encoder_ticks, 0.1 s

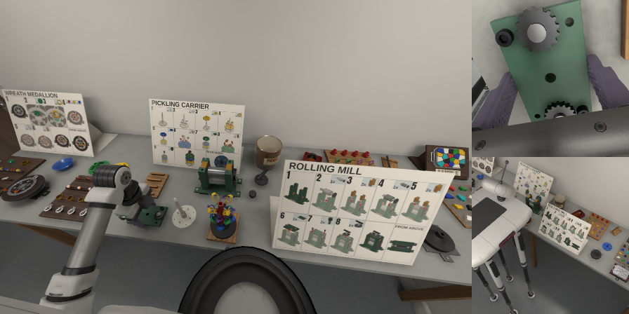R joints -118 65 78 119 108 112 -88, 452 372 898, 0 1 -100, 100 5 0, 72. Torso joints 664. Base. Head 9 46. Camera 251 12 1457, 69 10 -72, 15 -99 0
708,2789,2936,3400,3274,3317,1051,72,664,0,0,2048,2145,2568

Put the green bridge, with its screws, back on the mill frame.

714,2891,2926,3404,3171,3284,1010,62,666,0,0,2048,2144,2568
